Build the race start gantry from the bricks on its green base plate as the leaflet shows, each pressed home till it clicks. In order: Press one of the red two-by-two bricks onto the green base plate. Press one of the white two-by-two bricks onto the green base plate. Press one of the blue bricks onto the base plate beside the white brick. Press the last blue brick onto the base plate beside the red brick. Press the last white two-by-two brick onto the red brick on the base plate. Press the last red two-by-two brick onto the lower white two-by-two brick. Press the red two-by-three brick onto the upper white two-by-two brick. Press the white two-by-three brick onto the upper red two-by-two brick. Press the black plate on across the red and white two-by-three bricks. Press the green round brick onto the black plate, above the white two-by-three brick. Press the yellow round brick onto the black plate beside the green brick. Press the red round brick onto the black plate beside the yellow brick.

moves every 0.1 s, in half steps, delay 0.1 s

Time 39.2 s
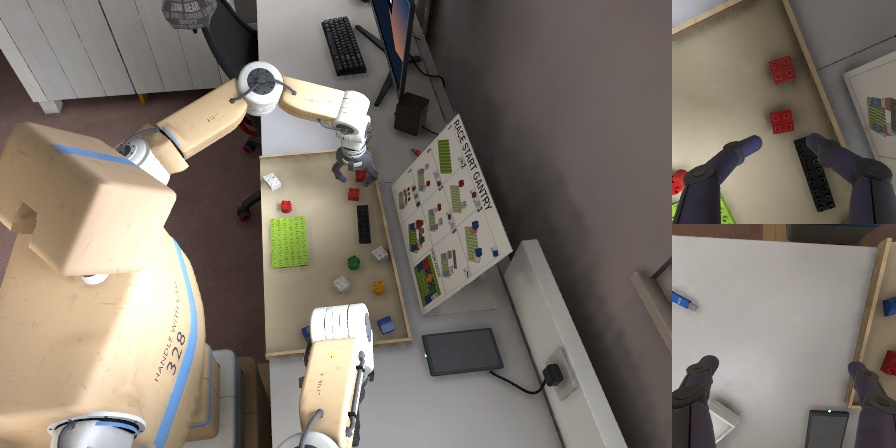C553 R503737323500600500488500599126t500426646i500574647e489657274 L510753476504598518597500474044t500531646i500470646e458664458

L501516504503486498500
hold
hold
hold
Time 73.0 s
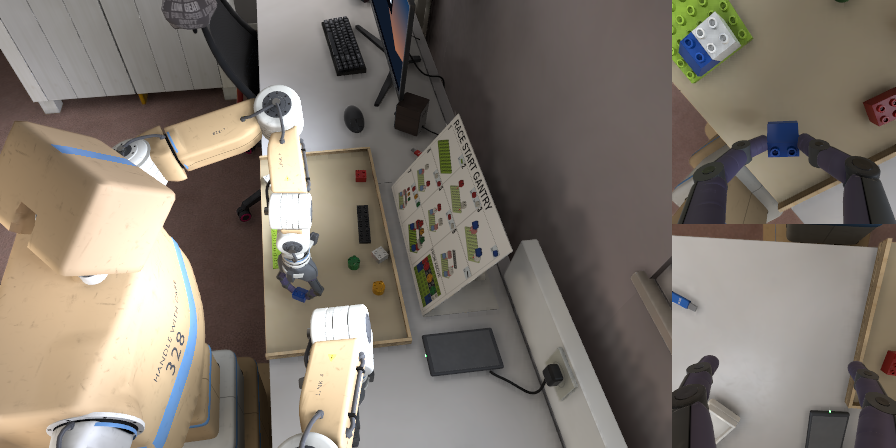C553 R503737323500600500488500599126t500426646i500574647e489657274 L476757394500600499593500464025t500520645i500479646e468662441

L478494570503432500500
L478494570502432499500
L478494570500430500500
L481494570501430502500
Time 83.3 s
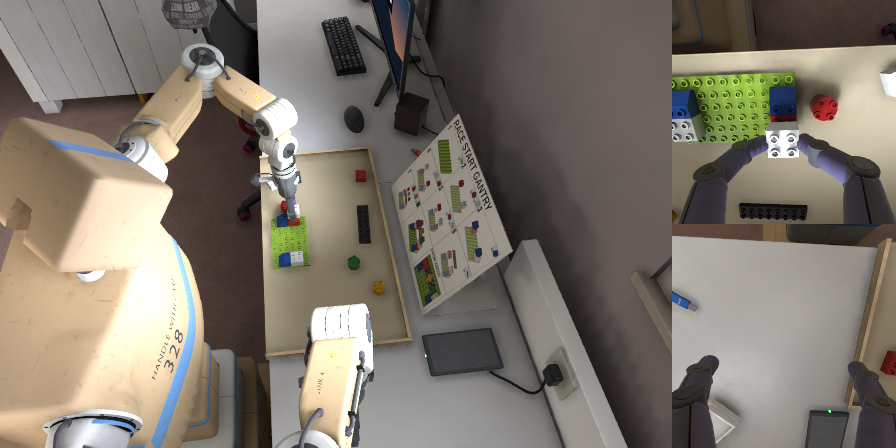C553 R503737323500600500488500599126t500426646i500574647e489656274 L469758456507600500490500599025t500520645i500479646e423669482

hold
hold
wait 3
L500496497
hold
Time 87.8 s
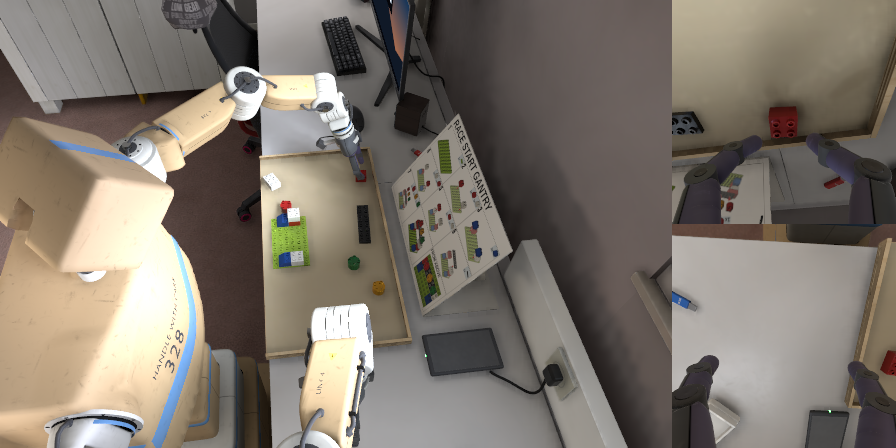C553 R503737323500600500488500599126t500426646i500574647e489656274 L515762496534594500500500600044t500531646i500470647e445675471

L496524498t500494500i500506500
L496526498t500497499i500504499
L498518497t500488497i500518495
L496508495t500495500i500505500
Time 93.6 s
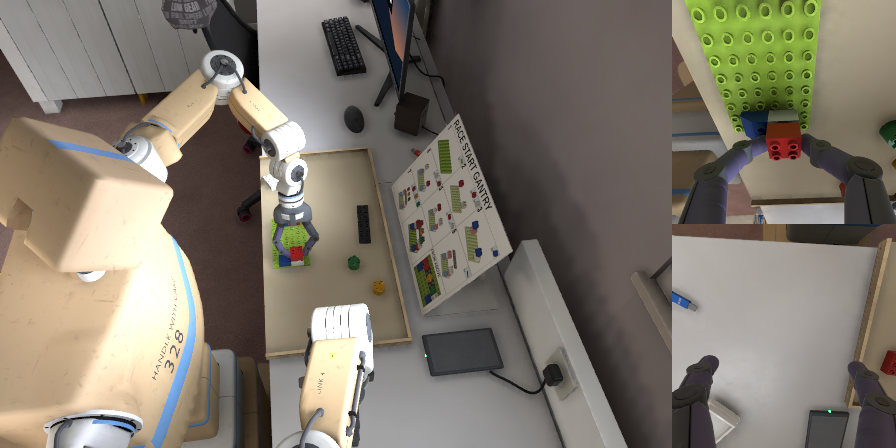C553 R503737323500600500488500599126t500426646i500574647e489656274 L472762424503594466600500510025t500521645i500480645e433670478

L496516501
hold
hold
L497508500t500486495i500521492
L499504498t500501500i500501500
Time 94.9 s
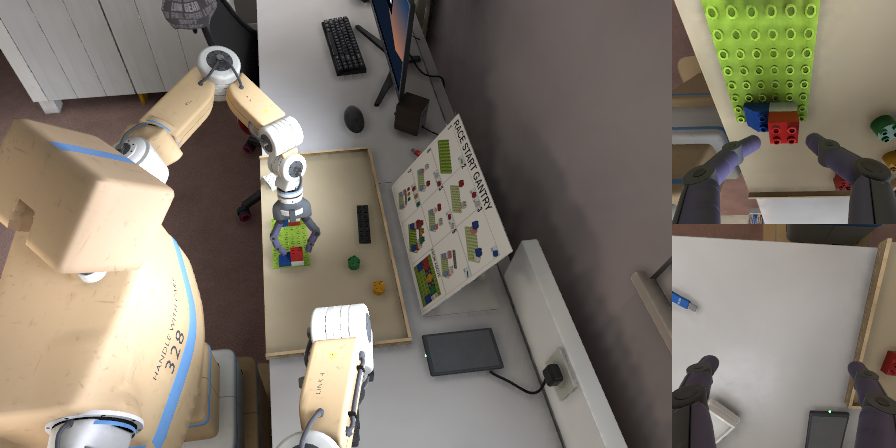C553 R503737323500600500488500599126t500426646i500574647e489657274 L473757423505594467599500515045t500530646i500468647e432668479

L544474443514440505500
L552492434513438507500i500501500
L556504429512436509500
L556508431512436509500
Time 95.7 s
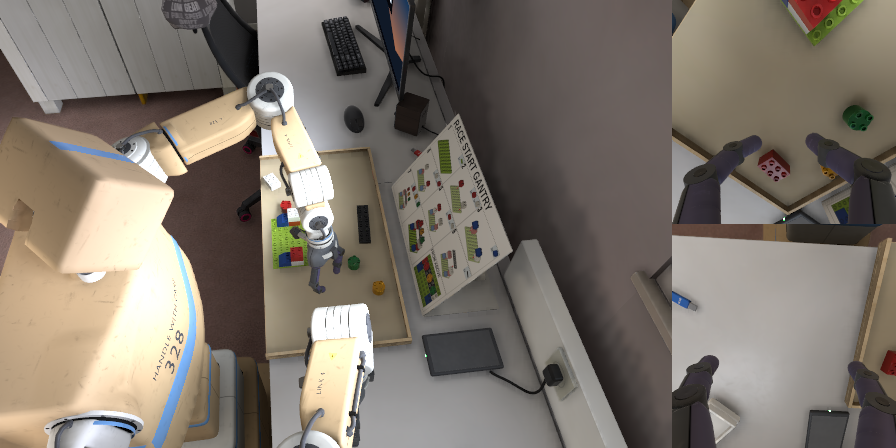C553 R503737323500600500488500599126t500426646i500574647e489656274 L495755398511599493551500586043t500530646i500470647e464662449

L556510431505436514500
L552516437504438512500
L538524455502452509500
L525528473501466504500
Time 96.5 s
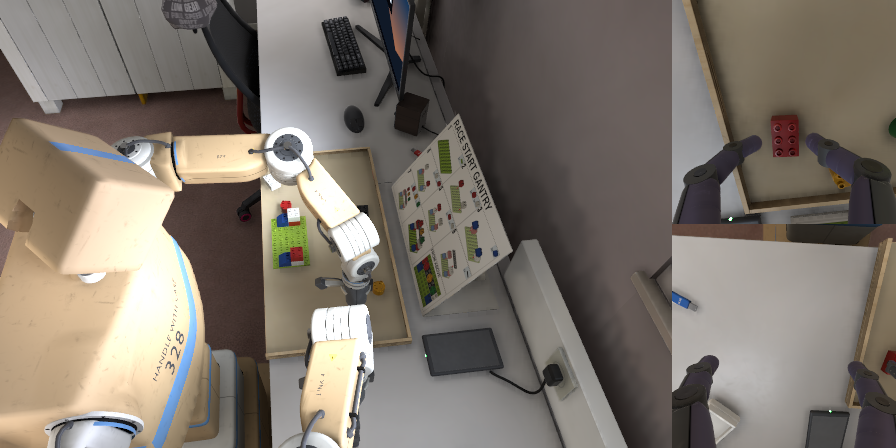C553 R503737323500600500488500599126t500426646i500574647e489656274 L508762383500600500498500600043t500530646i500470647e474671418

hold
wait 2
L497496502
L495498504
hold
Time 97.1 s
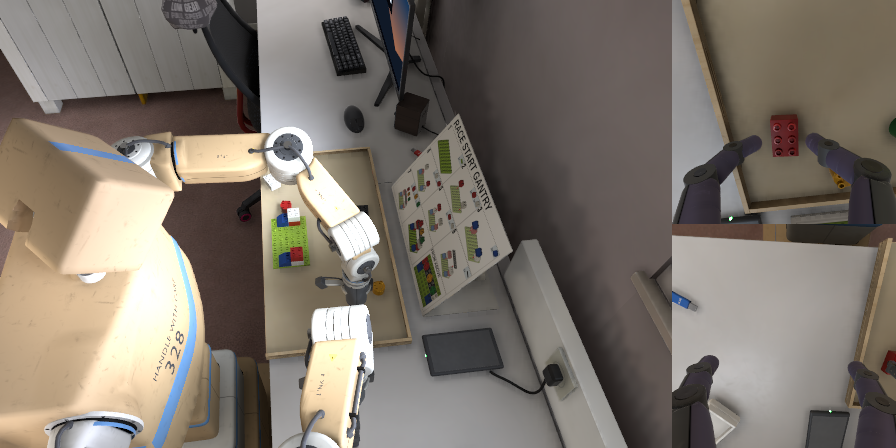C553 R503737323500600500488500599126t500426646i500574647e489656274 L508762383500600500499500600043t500530646i500470647e474671419

hold
hold
L497512500i500501500
L496526501t500494500i500506500
L496528501t500498500i500504499
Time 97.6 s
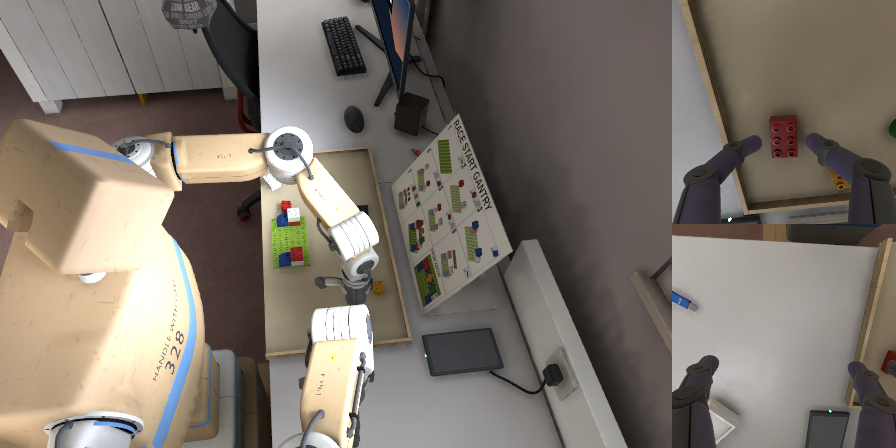C553 R503737323500600500488500599126t500426646i500574647e489656274 L508763383500600500499500600043t500530646i500470647e474671419

L496518501t500488497i500517495
L497508500t500495500i500505500
Li500503501
Lt500494499i500509498
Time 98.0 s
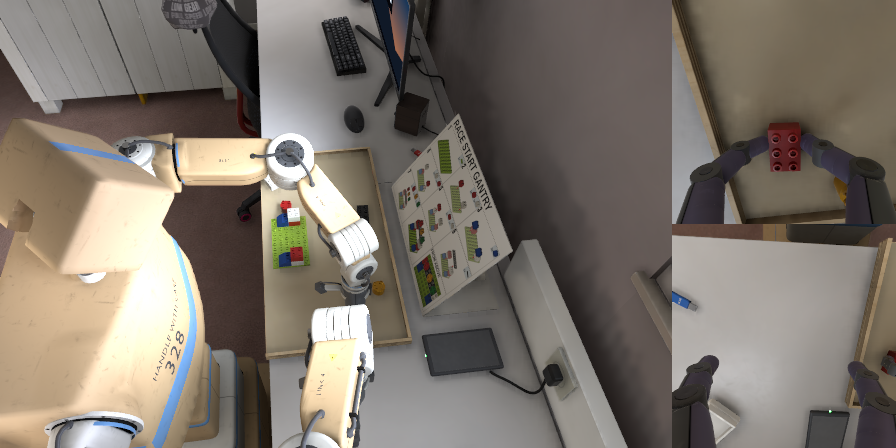C553 R503737323500600500488500599126t500426646i500574647e489656274 L508768383500600500499500600028t500523645i500479645e474675418

Lt500483493i500526489
L496492501t500474488i500538479
L496482501500502500500t500475488
L497466502500508500500t500473487i500539479
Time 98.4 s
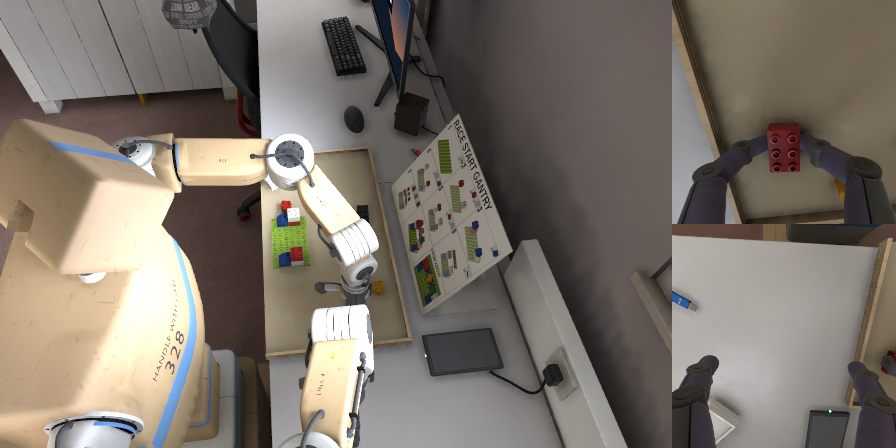C553 R503737323500600500488500599126t500426646i500574647e489656274 L507768383500600500499500600025t500521645i500479645e474674418

L495454506500518500500
L482452529500528500500t500474488e494460535
L468460553501534502500e491462557
L460470569501538502500e485466572
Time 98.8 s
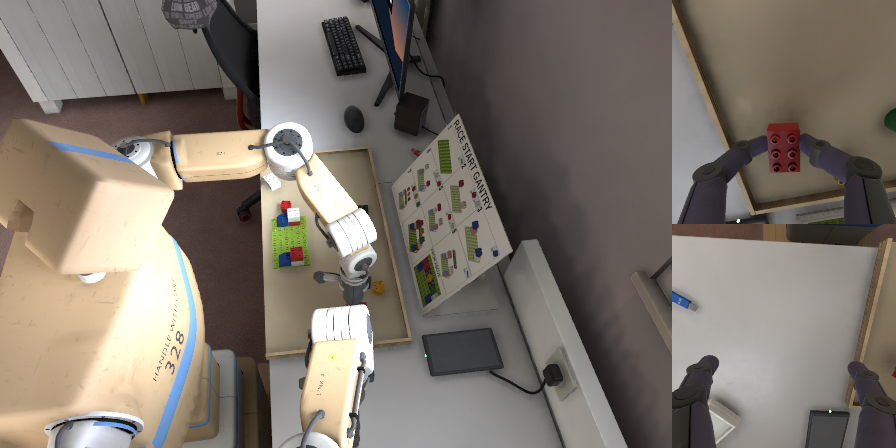C553 R503737323500600500488500599126t500426646i500574647e489656274 L506760385501600500510500599025t500521645i500480645e473668422

L460482572500538500500
L459484575498538501500
L458486573500538503500
L458486573501538502500
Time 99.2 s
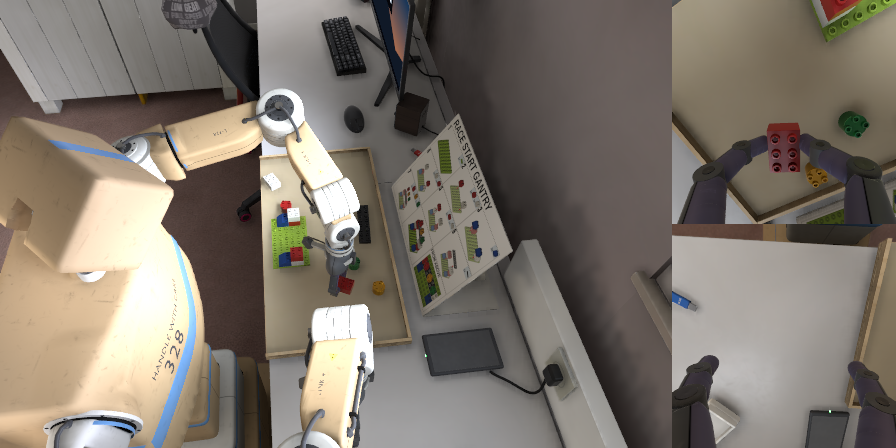C553 R503737323500600500488500599126t500426646i500574647e489656274 L499756400501600500537500593025t500521645i500480645e469663439

L458484573501540502500
L458486573500540500500
L460486572500538500500
L460488572501536502500
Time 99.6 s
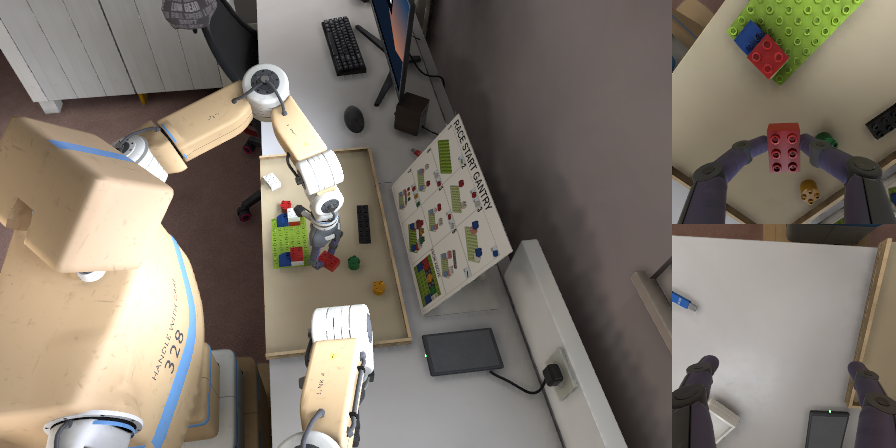C553 R503737323500600500488500599126t500426646i500574647e490656274 L490753416501600500562500578025t500521645i500480645e460659454

L460488572501538502500e451488551
L458490573500540500500e444486551
L458490570500538500500e444494546
L458490573501538502500
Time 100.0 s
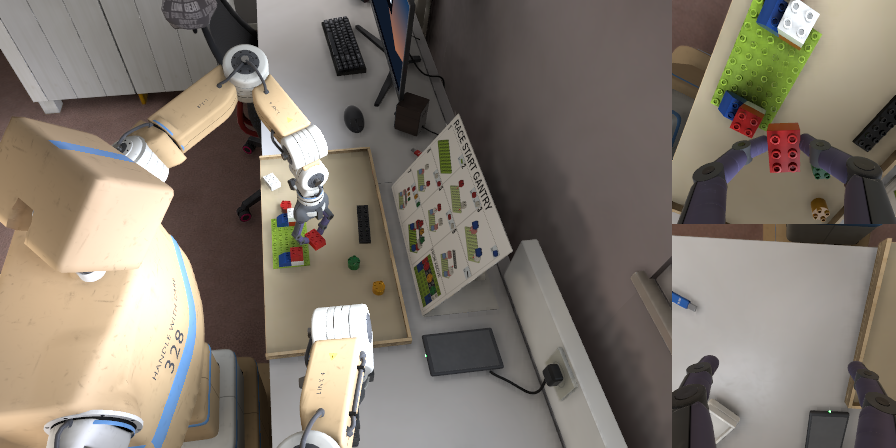C553 R503737323500600500488500599126t500426646i500574647e489656274 L482751431500600499581500559025t500521645i500480645e449657466

L458492573501538502500
L460494572500540500500
L460498569500540500500
L471506553502538499500
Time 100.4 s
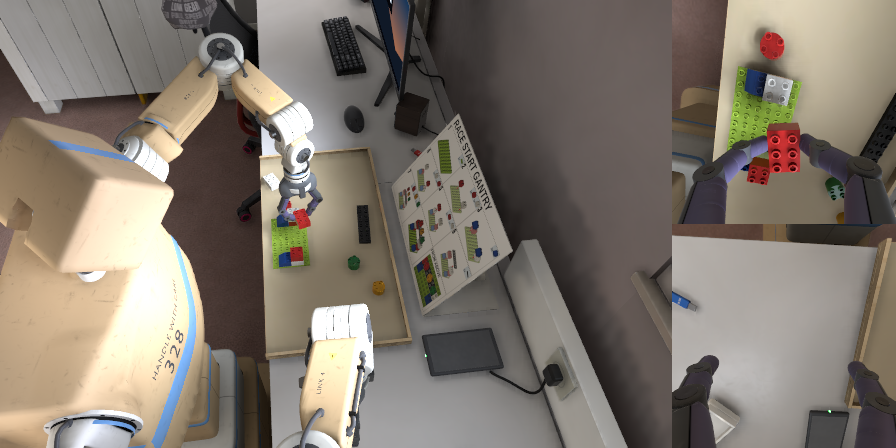C553 R503737323500600500488500599126t500426646i500574647e489656274 L474750447500600499594500534025t500521645i500480645e434658476

L480516536502536499500
L489516516503524500500
L495510504
L499504498
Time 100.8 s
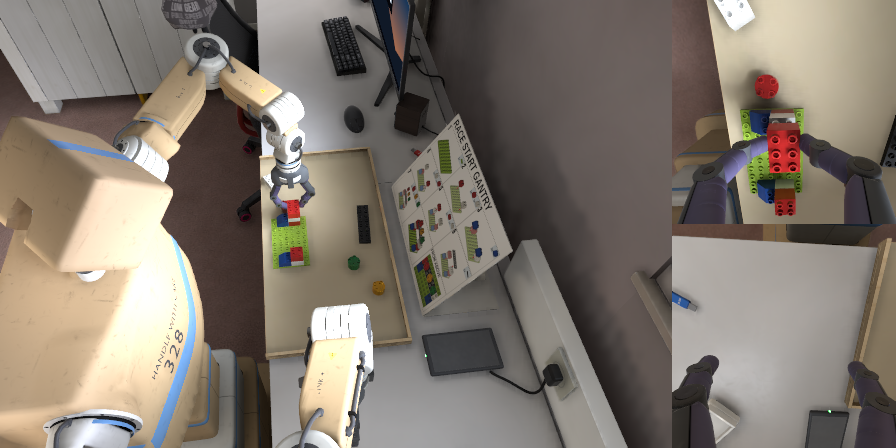C553 R503737323500600500488500599126t500426646i500574647e489656274 L469753456500600500599500511025t500521645i500480645e427661480

hold
hold
hold
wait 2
L498496494
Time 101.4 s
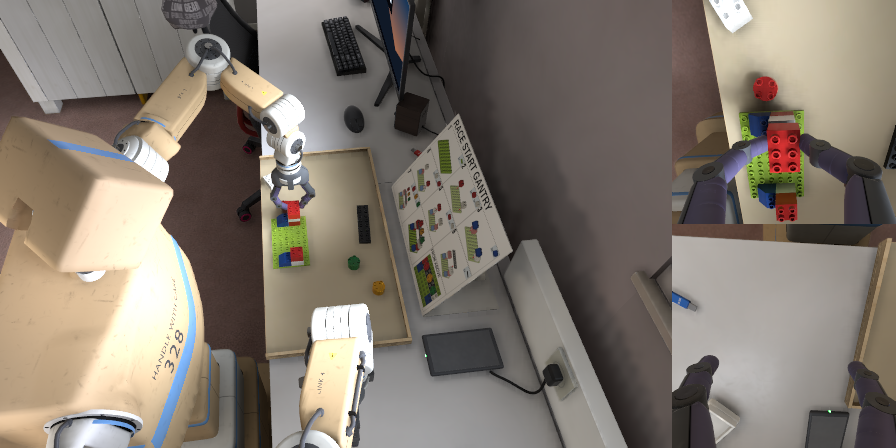C553 R503737323500600500488500599126t500426646i500574647e489656274 L469754456500600500599500510025t500521645i500480645e428661480

hold
hold
L499496498
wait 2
L496500498
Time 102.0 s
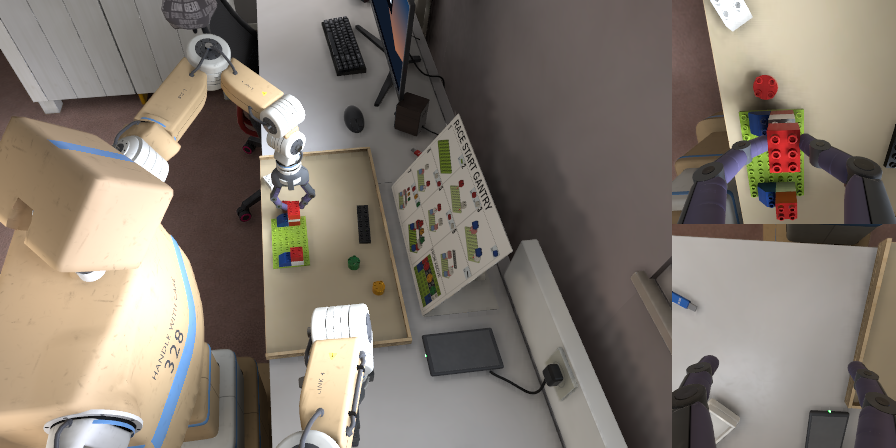C553 R503737323500600500488500599126t500426646i500574647e489656274 L469754455500600500599500510025t500521645i500480645e428661480

L494506499500498500500
L496510501
L497510500
L497514500
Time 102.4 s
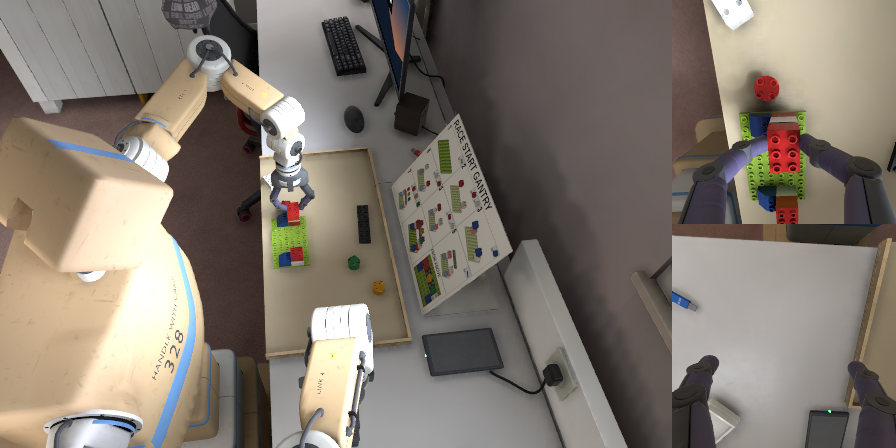C553 R503737323500600500488500599126t500426646i500574647e489656274 L469756456500600500599500511025t500521645i500480645e428662480

L496518498
L494518499
hold
hold
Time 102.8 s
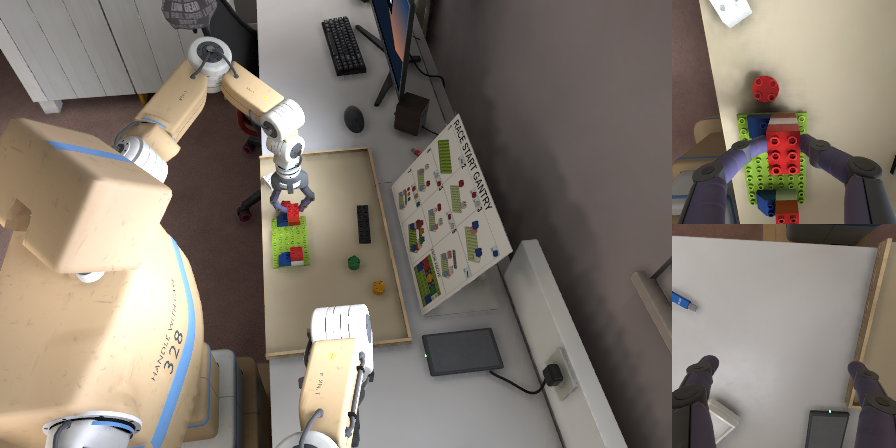C553 R503737323500600500488500599126t500426646i500574647e490656274 L469758456500600500599500511024t500521644i500479645e428663480

L497504500t500480492i500530487
L497502500t500493498i500511497
L497498500t500501500i500499500
L499496498t500503500i500498500
L499492498t500505500i500496500
L498484497t500507501i500494501
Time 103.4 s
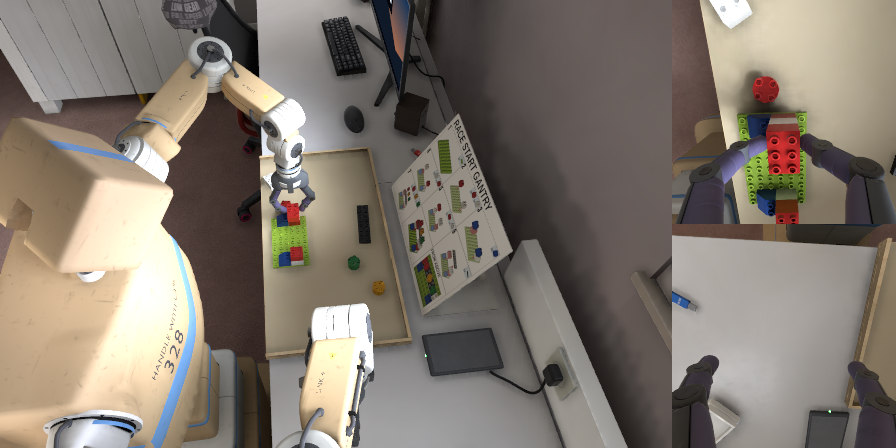C553 R503737323500600500488500599126t500426646i500574647e490656274 L469757456500600500599500511030t500523645i500477645e428663480

L498462497504494499500t500506501i500494501
L494446505508488501500
L480460536515480503500
L463490569519474505500
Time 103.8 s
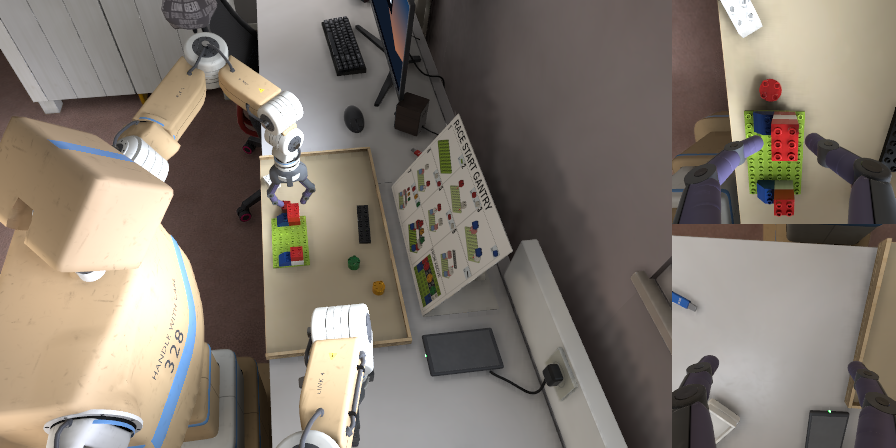C553 R503737323500600500488500599126t500426646i500574647e489656274 L468750457500600504599499517042t500530646i500471646e427660480

L453514592521468507500
L453524595522468508500
L453532590522470508500
L454536587523470510500e497512502
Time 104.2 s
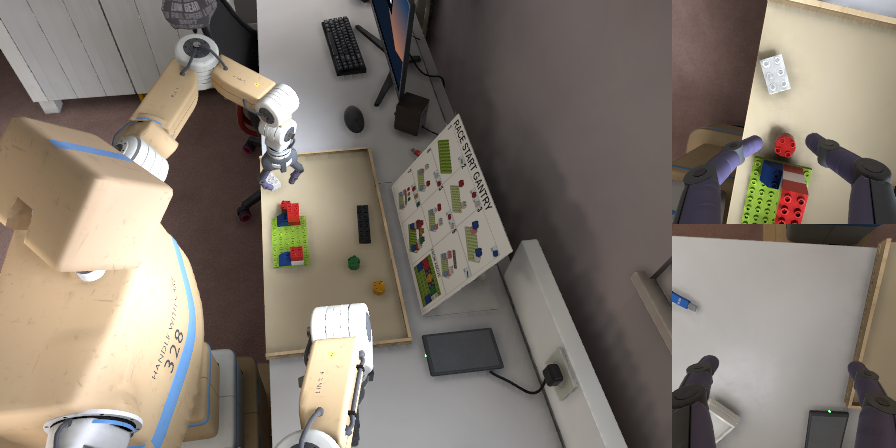C553 R503737324500600500488500599126t500426646i500574647e489656274 L459753476492598517593501538042t500530646i500471646e421663482

L466540567522472508500
L482538542519476508500
L489524516512484506500
L495508504
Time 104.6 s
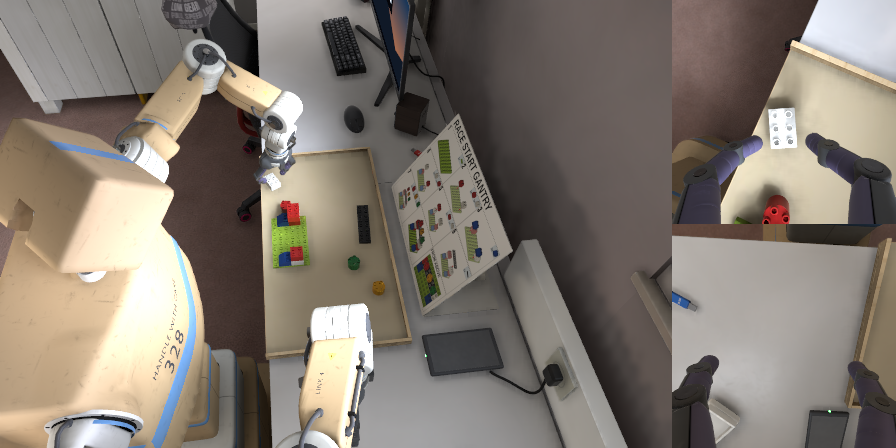C553 R503737323500600500488500599126t500426646i500574647e489656274 L453762489482594527584501555042t500530646i500471646e423666482

hold
hold
L498510497i500501500
L498524497t500495499i500508499
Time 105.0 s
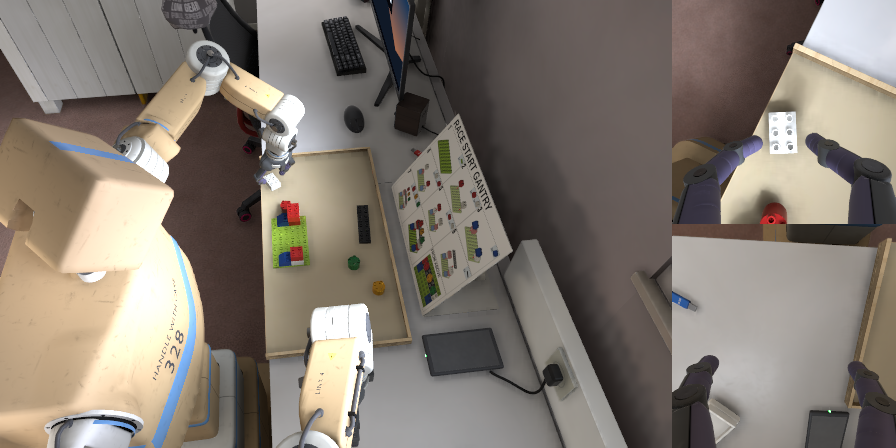C553 R503737323500600500488500599126t500426646i500574647e489656274 L453763489481594528583500556042t500530646i500471646e425666481

L496528498t500496500i500504500
L498520497t500495500i500504500
Lt500487497i500518495
L499498498t500497501i500503501
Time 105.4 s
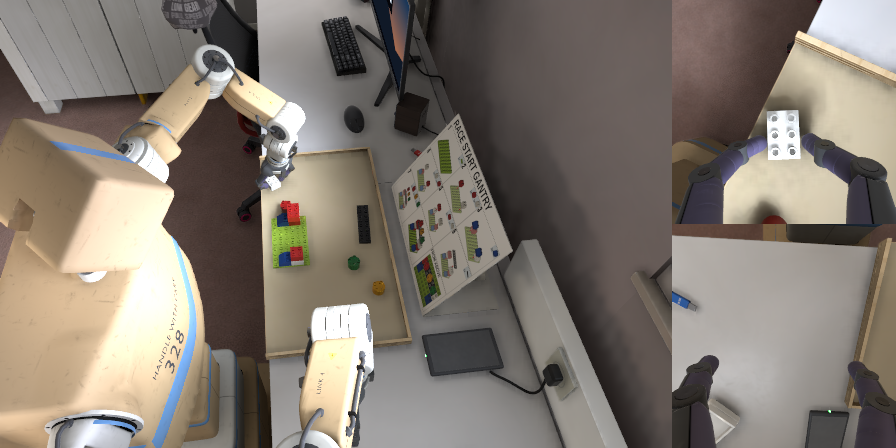C553 R503737323500600500488500599126t500426646i500574647e489656274 L452768489481594528583500556033t500525645i500476646e427668481

Lt500501501i500500501
Lt500490497i500515495
L499490498t500478491i500531486
L499482496t500472487i500538479
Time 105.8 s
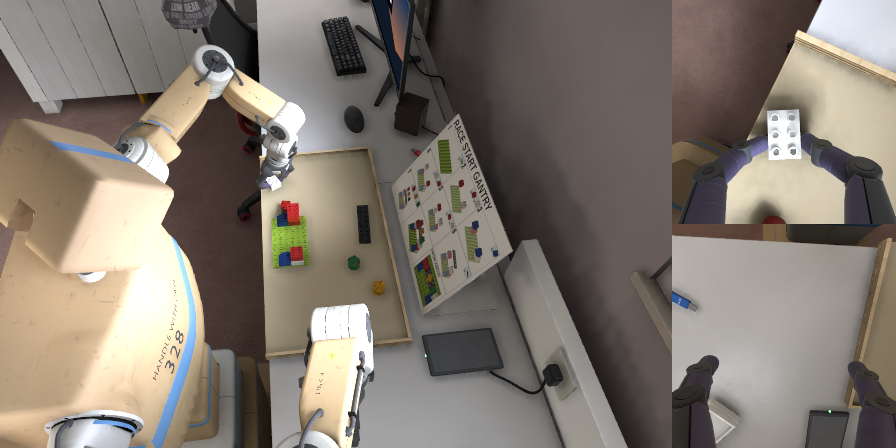C553 R503737323500600500488500599126t500426646i500574647e489656274 L452768489481594528583500556027t500523646i500479646e427668481

L502464486500506500500
L505452471500512500500t500472487i500539479
L512446447501516502500
L519444424501516502500
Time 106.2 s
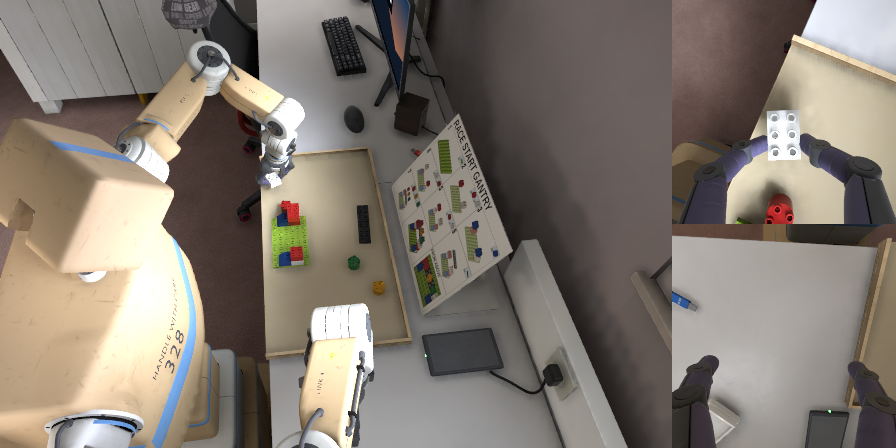C553 R503737323500600500488500599126t500426646i500574647e489656274 L454761485483594529586500551025t500521645i500480646e425666481

L525446412500516500500e558458467
L526452409500516500500e565448460
L524458408498516501500e569444449
L523466406500518503500e573448438
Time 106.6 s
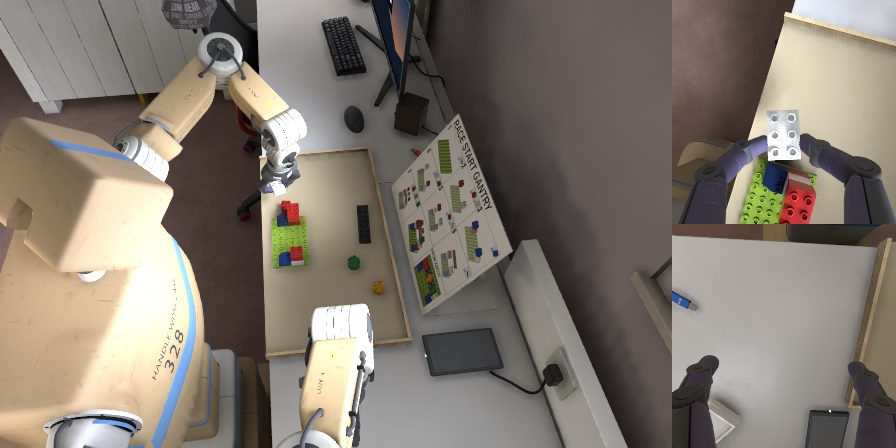C553 R503737323500600500488500599126t500426646i500574647e489656274 L459751468487594532591499540025t500521645i500480646e435658476

L527476401498518501500e576452425
L528490399498516501500e575470421
L528498399498516501500
L527502398498516501500
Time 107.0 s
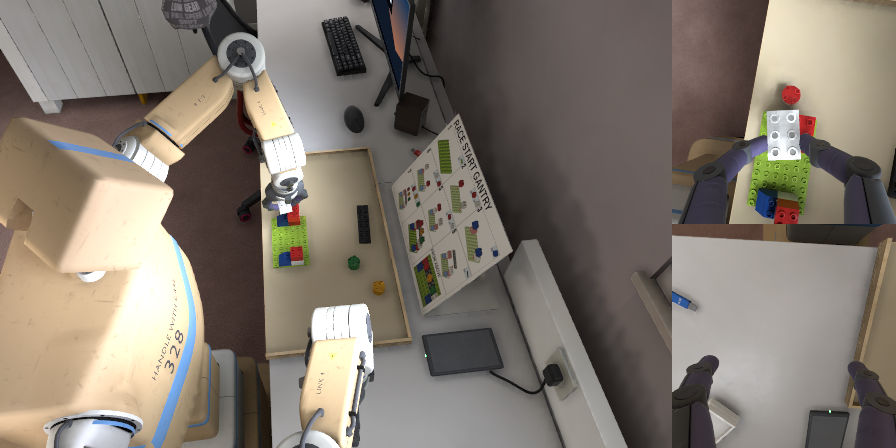C553 R503737323500600500488500599126t500426646i500574647e489656274 L465747450490594533595500530025t500521645i500480646e450648462

L527504398500516500500
L525510405500518500500e553494405
L521520426499518498500e540498418
L513526452497516500500
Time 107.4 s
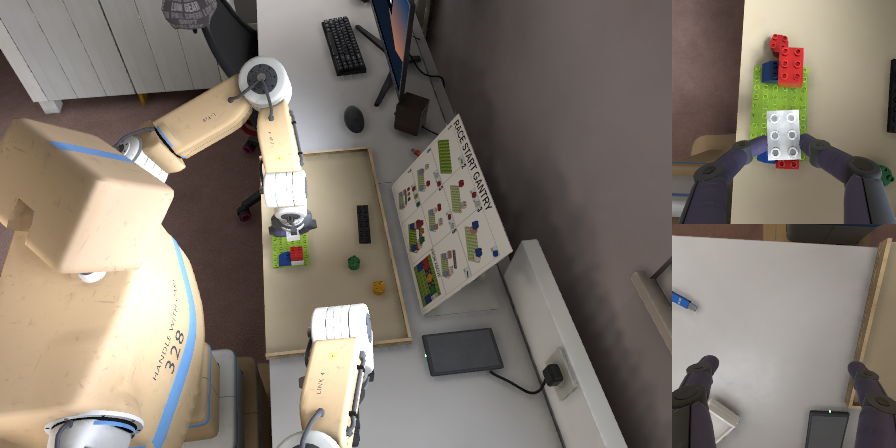C553 R503737323500600500488500599126t500426646i500574647e489656274 L471749428494594535599500516025t500521645i500480646e463648443

L504522476497510500500
L501514492
L499506498
hold
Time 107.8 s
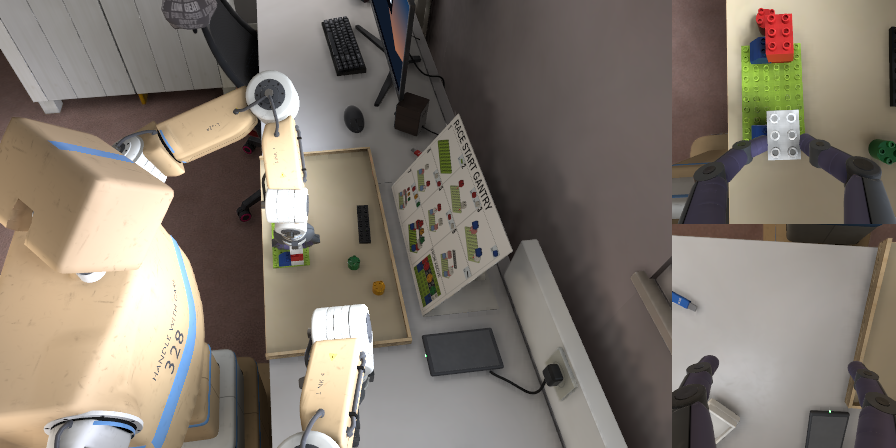C553 R503737323500600500488500599126t500426646i500574647e489656274 L473754423496594534599500510025t500521645i500480646e467650436

hold
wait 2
L498496501
L497498502
L497498502
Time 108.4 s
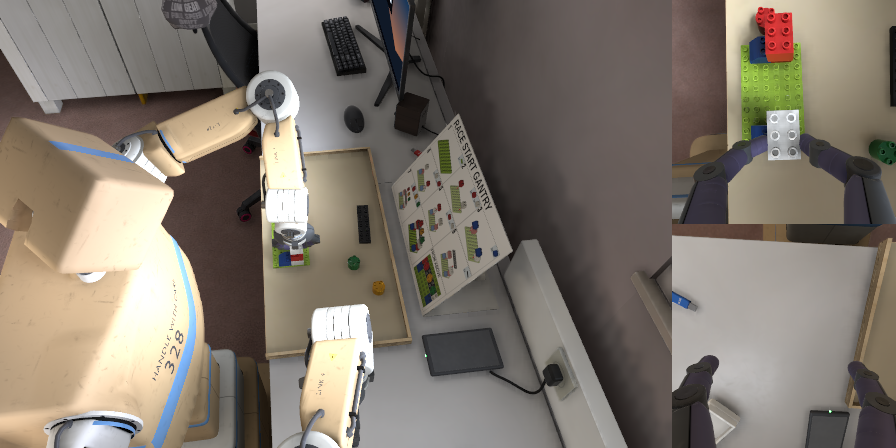C553 R503737323500600500488500599126t500426646i500574647e489656274 L473754423497594534599500510025t500521645i500480646e467651436

hold
hold
L498502497
L498508497
L498510497
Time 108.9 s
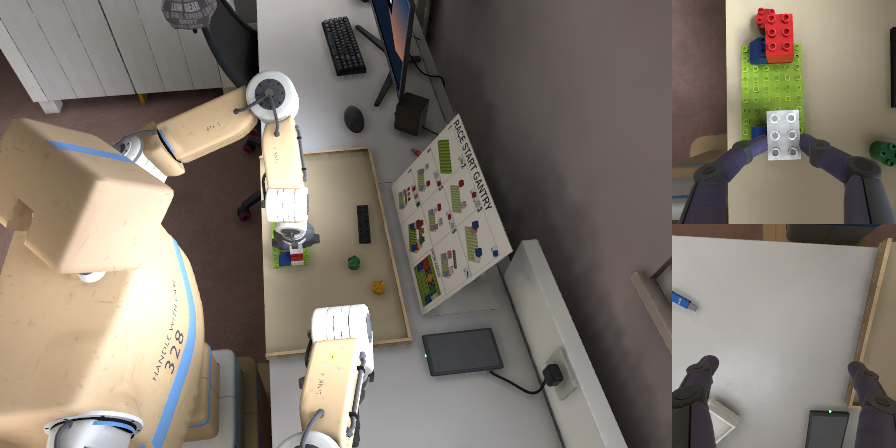C553 R503737323500600500488500599126t500426646i500574647e489656274 L473754423497594534599500510025t500521645i500480646e467651436

L497510500
L497514500
L496518501
L496514501
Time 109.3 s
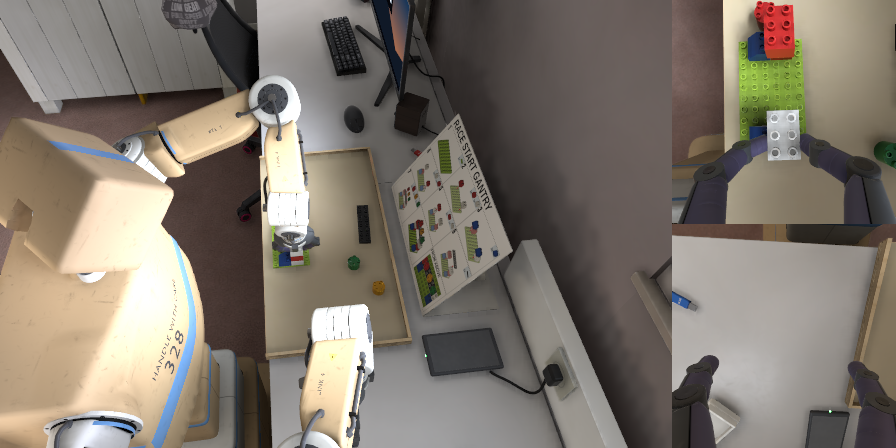C553 R503737323500600500488500599126t500426646i500574647e489656274 L472757423497594534599500510025t500521645i500480646e468653436

L497510502
hold
L497510502500500500500
hold
Lt500480491i500531486
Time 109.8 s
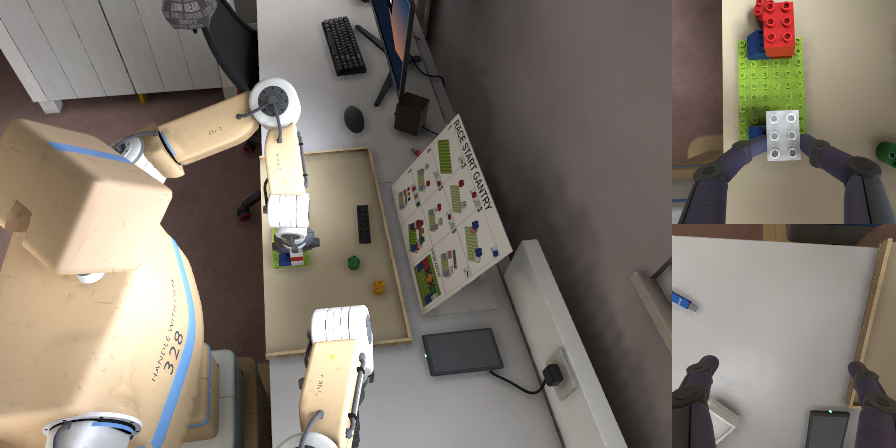C553 R503737323500600500488500599126t500426646i500574647e490656274 L472758423497594534599500510024t500520645i500479645e468654436

L497506502t500493498i500511497
L497502500t500501500i500499500
L497498500t500503500i500497500
L497496500t500505500i500496500
L497490500t500508500i500493500
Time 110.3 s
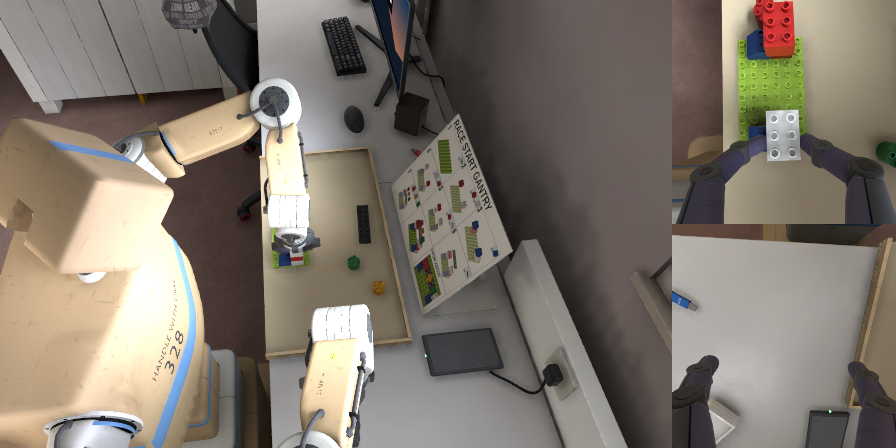C553 R503737323500600500488500599126t500426646i500574647e490656274 L472758423497594534599500510030t500523645i500476646e468654435

L497486500t500507501i500494501
L499474498t500504501
L499468498
L499474498
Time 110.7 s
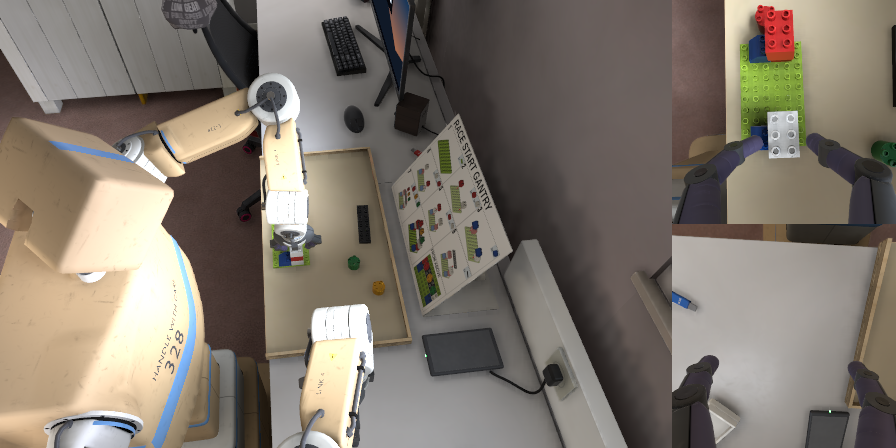C553 R503737323500600500488500599126t500426646i500574647e489656274 L473754423497594534599500510043t500530646i500470647e468652436

hold
hold
hold
L496498498
hold
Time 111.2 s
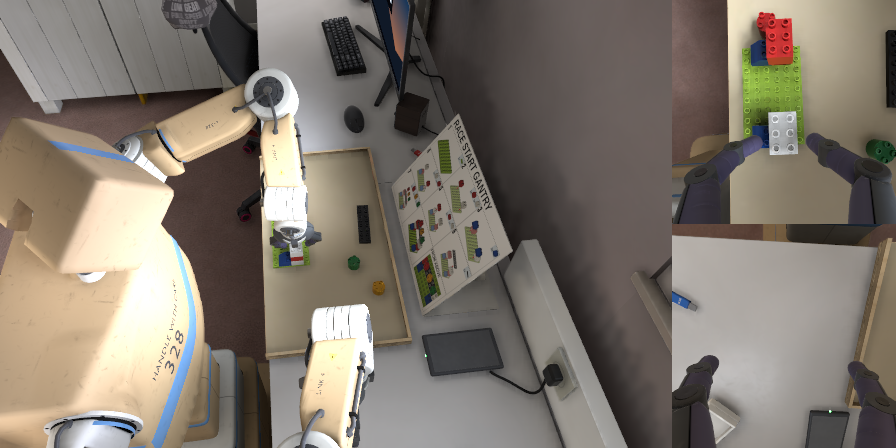C553 R503737323500600500488500599126t500426646i500574647e489656274 L473752423497594534599500510043t500530646i500470647e467650436

Lt500507502i500493502
Lt500521504i500479503
Lt500534503i500465502
Lt500536498i500463498
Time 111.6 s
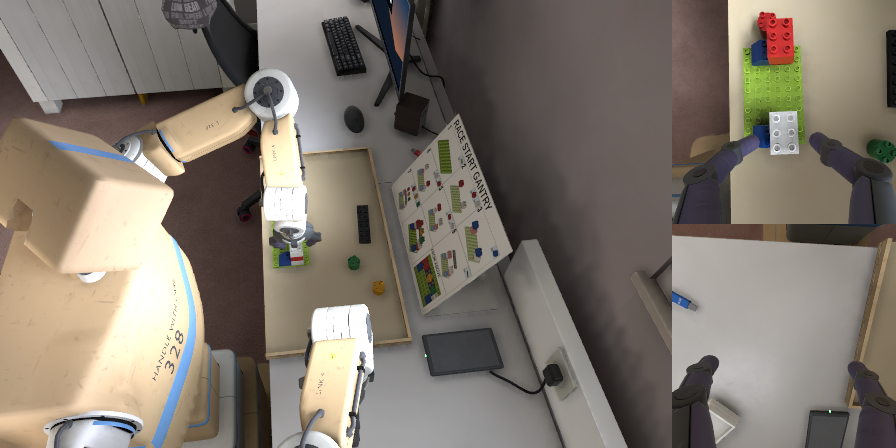C553 R503737323500600500488500599126t500426646i500574647e489656274 L472752423497594534599500510058t500538648i500463649e467650436

hold
Lt500513497i500487497
hold
hold
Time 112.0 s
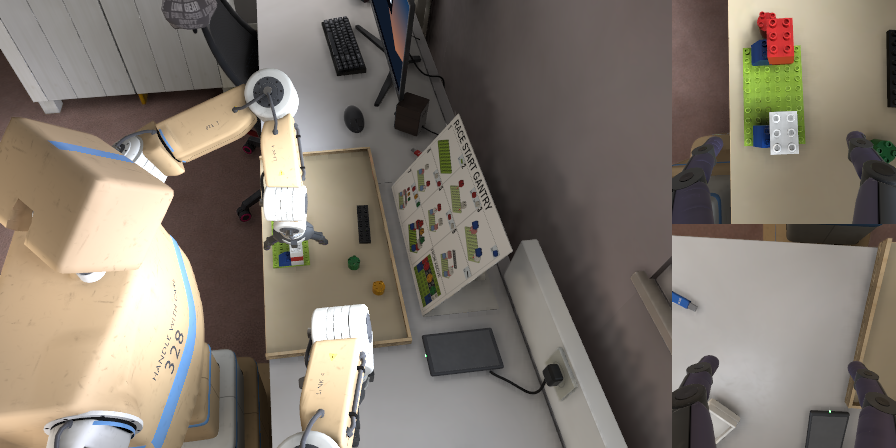C553 R503737323500600500488500599126t500426646i500574647e489656274 L472752423497594534599500510126t500573647i500428647e467650436

L497486500t500494500i500505500
L500476500t500487500i500512500
L511476507497502500500
L522480516496502501500t500491499i500510499
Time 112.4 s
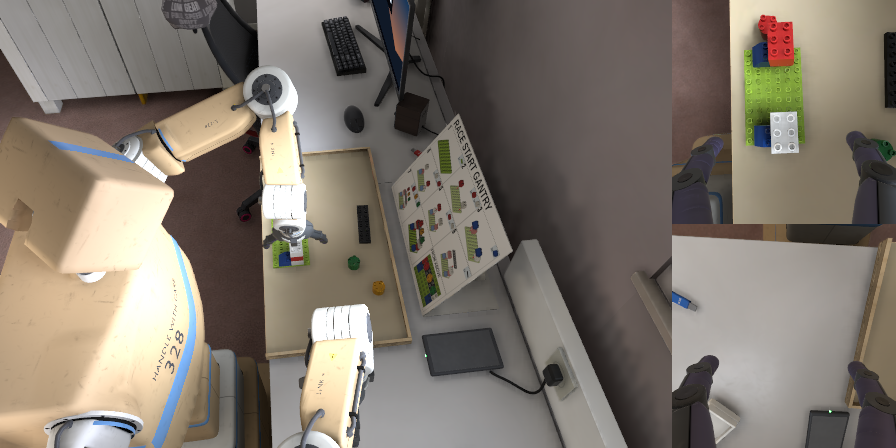C553 R503737323500600500488500599126t500426646i500574647e489656274 L472750423497594534599500510120t500569647i500432647e466648437

L528488523496502501500t500494499i500510499
L532494525496500498500t500494500i500511500
L534496524496502498500t500494500i500512500e491496515
L534494524496502498500t500493500i500512498
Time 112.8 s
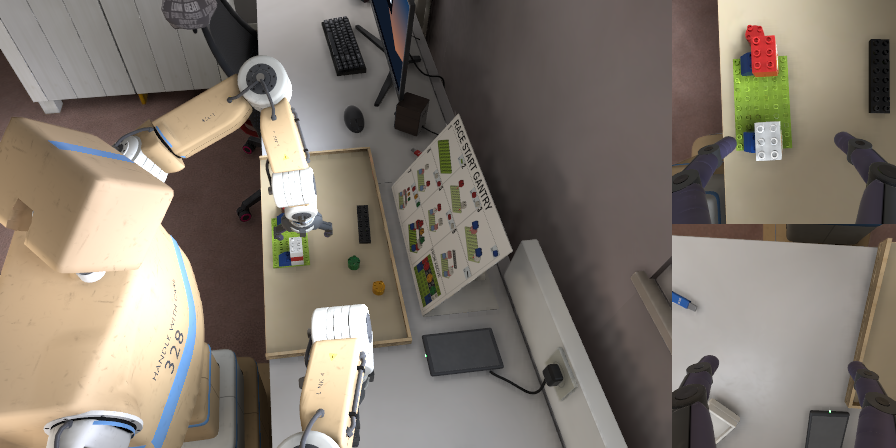C553 R503737323500600500488500599126t500426646i500574647e489656274 L477748427497595531600501509099t500559646i500444647e463647442

L534494524496502498500t500493500i500512495
L535498526496502498500t500492500i500512489
L535500526496502498500t500492500i500513486
L535502526496502498500t500492497i500511489
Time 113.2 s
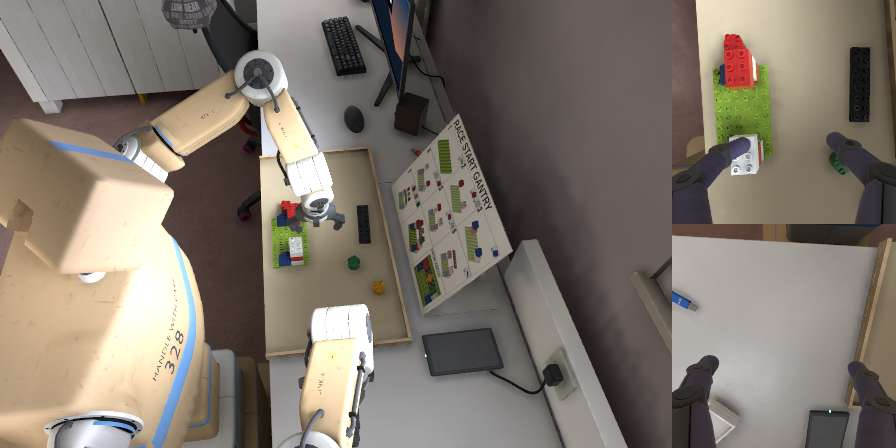C553 R503737323500600500488500599126t500426646i500574647e489656274 L486748433498596528600500507072t500550646i500461642e461646445

L534504524496502498500t500492493i500503494
L533506523497502500500t500492490i500502498e504528512
L533506523497502500500t500488486i500502499
L534508524494502499500t500490490
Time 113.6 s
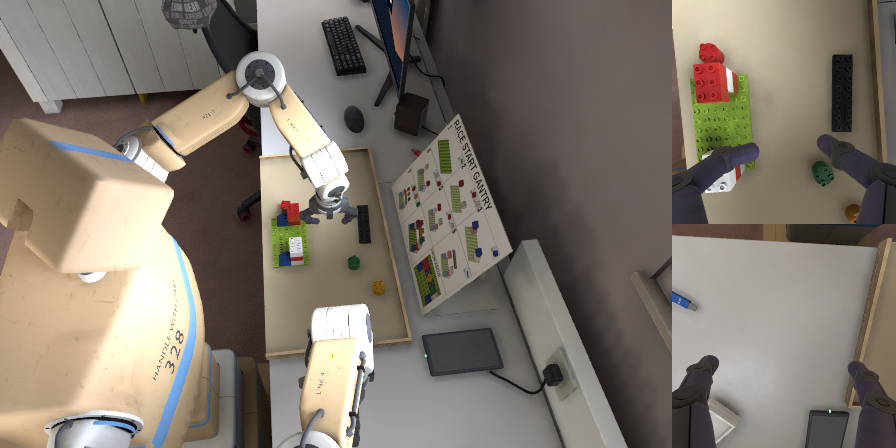C553 R503737323500600500488500599126t500426646i500574647e489656274 L493749437498597525600500506054t500540642i500470631e461649448

L533508523t500493497i500503499
L533510523496500498500t500498504i500512496e508530501
L533512523496502498500t500504502i500501500e508532501
L533514523496502498500t500501497
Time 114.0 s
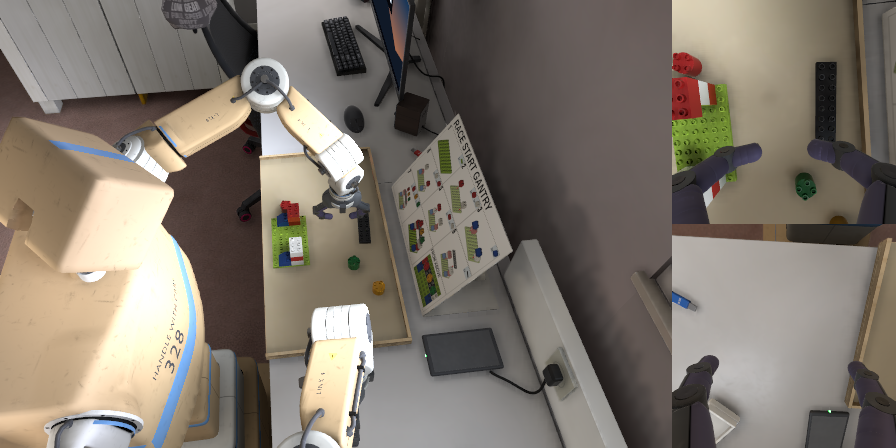C553 R503737323500600500488500599126t500426646i500574647e489656274 L501752443498598522600501505038t500529633i500474630e462654449

L533512523496502498500t500499496
L533512523496502498500t500497497i500497501e513534490
L532514521496502498500e513534490
L530516522496502498500e515534486
